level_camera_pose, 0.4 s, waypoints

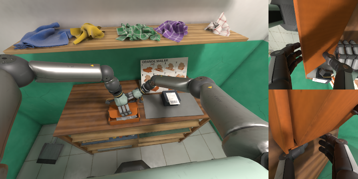R -53 672 467, -74 64 -21, -62 -77 -16, 31, tips 0 -25 145, 23 23 147, 0 23 147, -23 23 146. L -51 585 352, 28 96 -6, -11 9 99, 59, tips 0 36 144, 23 -44 147, 0 -41 146, -23 -38 147. Base. Head -7 48. Camera 1511, 0 74 67, 100 0 0
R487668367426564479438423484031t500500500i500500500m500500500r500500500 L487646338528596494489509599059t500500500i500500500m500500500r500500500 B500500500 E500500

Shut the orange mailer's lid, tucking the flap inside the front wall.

R487668367426564479438423484030t500499500 L487650337526596505486499599057t500502501i500504500m500503500r500502500
